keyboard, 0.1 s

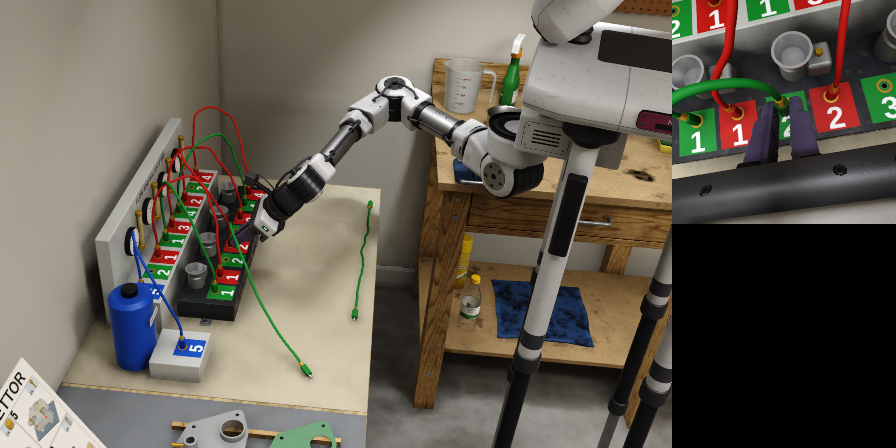R -173 982 1413, -69 72 8, 7 -4 100, 12. Base. Camera 1087, 3 55 84, 100 -5 0

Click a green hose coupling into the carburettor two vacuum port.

> a5 f7 w1 j1 x12
